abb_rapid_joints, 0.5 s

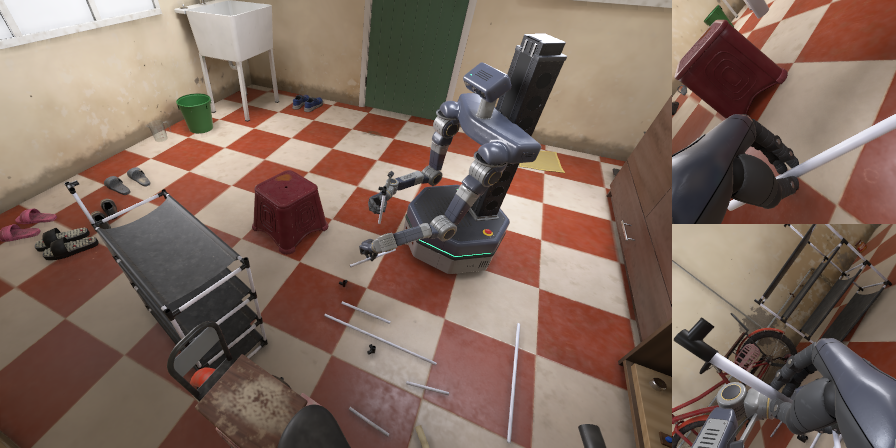R joints -11 6 -14 87 90 -29 2, 477 120 404, -1 100 2, 100 1 3, 6, tips 15 34 124, 24 56 125, 5 56 124, -10 43 56, -22 42 51. L joints 17 32 1 61 37 -89 -84, 533 228 209, 0 -1 -100, -39 92 -1, 7, tips 15 -33 125, 25 -54 126, 7 -55 125, -10 -43 56, -22 -41 51. Torso joints 25. Base. Camera 859 1273 1392, -11 -73 -67, -99 14 1
T_ROB_R: MoveAbsJ [-10.6,6.3,-14.1,87.1,90.1,-29.0,2.4], vmax, fine, tool0;
T_ROB_R: g_MoveTo 6.5;
T_ROB_R: Set_thumb [15.1,34.5,123.7];
T_ROB_R: Set_index [24.0,55.6,125.4];
T_ROB_R: Set_middle [5.4,56.3,124.2];
T_ROB_R: Set_ring [-10.5,42.7,56.0];
T_ROB_R: Set_little [-22.1,41.8,51.0];
T_ROB_L: MoveAbsJ [16.7,32.1,1.0,60.8,37.0,-89.0,-83.9], vmax, fine, tool0;
T_ROB_L: g_MoveTo 6.8;
T_ROB_L: Set_thumb [14.6,-32.7,125.1];
T_ROB_L: Set_index [24.7,-53.8,126.4];
T_ROB_L: Set_middle [6.5,-55.2,125.0];
T_ROB_L: Set_ring [-9.9,-42.8,55.7];
T_ROB_L: Set_little [-21.6,-41.5,51.2];
Set_torso [25.5];
Set_base [0.0,0.0,0.0];

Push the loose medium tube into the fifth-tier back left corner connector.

T_ROB_R: MoveAbsJ [-31.5,10.5,-4.8,70.5,134.0,-11.2,-44.2], vmax, fine, tool0;
T_ROB_R: g_MoveTo 0.1;
T_ROB_R: Set_thumb [17.8,55.4,115.8];
T_ROB_R: Set_index [21.5,44.1,120.6];
T_ROB_R: Set_middle [5.7,48.7,120.4];
T_ROB_R: Set_ring [-10.6,43.0,55.8];
T_ROB_R: Set_little [-21.6,41.8,51.0];
T_ROB_L: MoveAbsJ [20.1,48.7,-1.2,44.3,38.1,-97.9,-95.6], vmax, fine, tool0;
T_ROB_L: g_MoveTo 0.0;
T_ROB_L: Set_thumb [17.2,-46.8,121.0];
T_ROB_L: Set_index [22.5,-45.7,123.6];
T_ROB_L: Set_middle [5.6,-50.7,123.4];
T_ROB_L: Set_ring [-10.0,-43.0,55.3];
T_ROB_L: Set_little [-21.0,-40.7,51.9];
